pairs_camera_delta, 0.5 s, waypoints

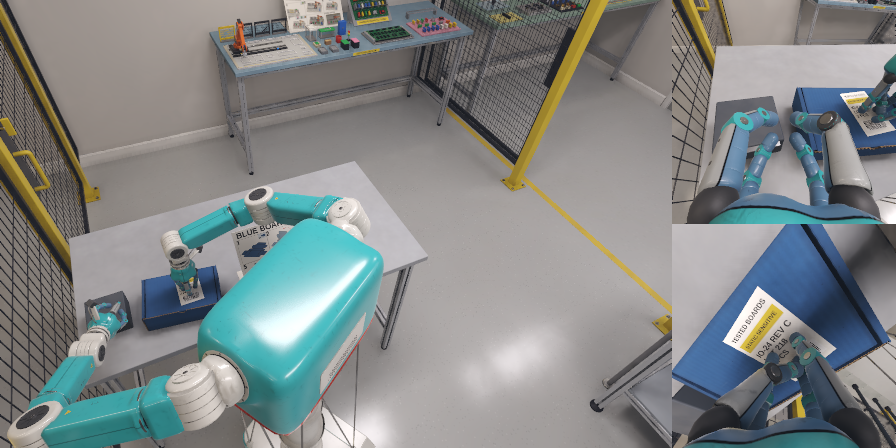R -496 208 1460, -5 67 74, 31 71 -62, 0, tips 0 20 111, 18 0 131, 0 24 131, -18 0 131. L -672 259 1316, -15 -36 92, 60 -77 -20, 23, tips 0 18 123, 17 0 123, 0 -19 123, -18 0 123. Base. Camera 2185, 5 -68 -74

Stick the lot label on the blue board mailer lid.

R: position x=+9 y=+22 z=-14 rotation rx=-0.5 ry=+0.0 rz=+0.1 thumb thumb_x=+0 thumb_y=+2 thumb_z=-2 index index_x=+0 index_y=+0 index_z=+0 middle middle_x=+0 middle_y=-3 middle_z=+0 ring ring_x=+0 ring_y=+0 ring_z=-1 | L: position x=+0 y=+0 z=+0 grip=-1 thumb thumb_x=+0 thumb_y=+0 thumb_z=+0 index index_x=+0 index_y=+0 index_z=+0 middle middle_x=+0 middle_y=+0 middle_z=+0 ring ring_x=+0 ring_y=+0 ring_z=+0 | base forward=+0 left=+0 turn_left=+0.0
